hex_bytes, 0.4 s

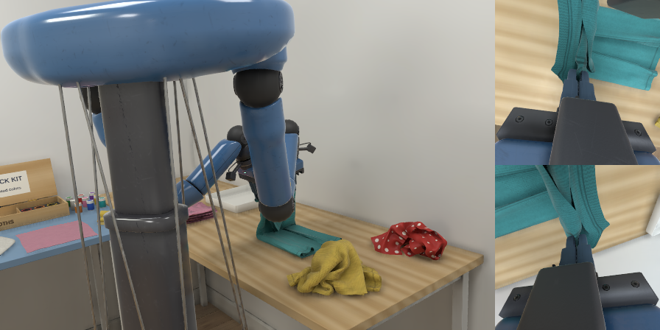R 121 416 1559, 2 95 32, -56 -25 79, 6. L 13 415 1485, 25 94 23, 58 4 -81, 6. Base. Camera 1368, -1 20 98, 100 7 0

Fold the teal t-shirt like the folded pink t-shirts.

7FB9158417F481C7AAECB80971680E8287F7782EDE79481279C
